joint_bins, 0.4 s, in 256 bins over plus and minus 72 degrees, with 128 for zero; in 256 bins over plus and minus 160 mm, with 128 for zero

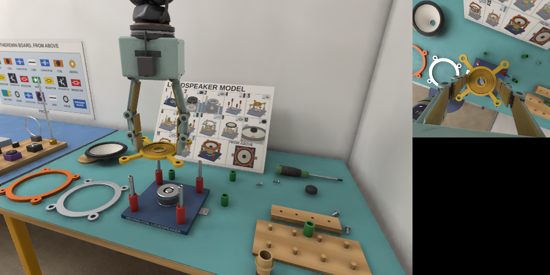R joints 31 22 121 2 36 -45, 552 -303 160, 1 2 -100, 21 -98 -1, 93. Torso joints 19. Camera 95 -565 375, 89 27 -36, 30 -95 2

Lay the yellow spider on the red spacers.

133 131 129 128 125 142 129 128
